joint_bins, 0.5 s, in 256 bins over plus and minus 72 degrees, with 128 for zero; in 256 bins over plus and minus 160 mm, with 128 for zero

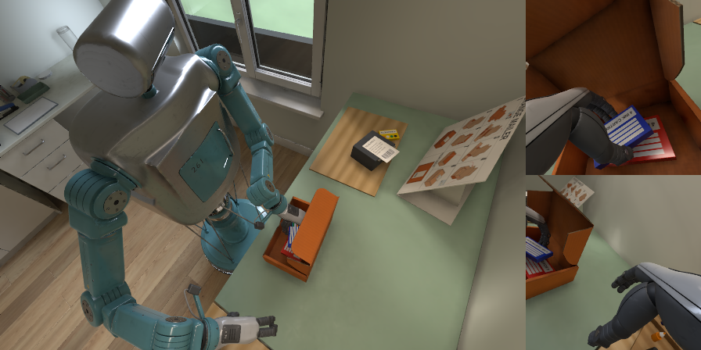R joints 1 42 12 120 60 -74 0, 424 -321 932, 1 22 -97, 95 30 8, 83, tips 15 -2 125, 21 96 126, 4 96 125. L joints 27 0 -57 99 -16 -92 79, 433 -36 837, 7 -19 -98, -94 -33 0, 53, tips 15 -11 124, 21 -79 125, 4 -79 125. Torso joints 332. Base. Camera 546 -277 1638, -34 43 -84, 89 43 -15

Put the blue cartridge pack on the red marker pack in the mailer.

128 128 128 128 128 128 128 220 128 128 128 128 128 128 128 128 128 126 128 127 117 126 140 132 100 128 128 128 128 128 128 128 128 128 128 128 128 128
